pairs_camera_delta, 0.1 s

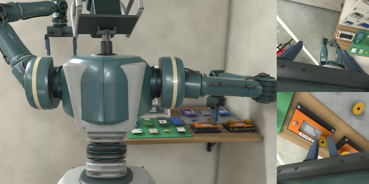R 360 133 1214, 0 97 23, 60 -19 78, 24. L -357 -183 1195, -1 97 24, 100 0 4, 110. Base. Camera 1312, 1 -97 -23

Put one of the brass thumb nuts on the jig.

R: position x=-1 y=+1 z=+0 rotation rx=+0.2 ry=+10.6 rz=+3.0 grip=+15 | base forward=+0 left=+0 turn_left=+0.0
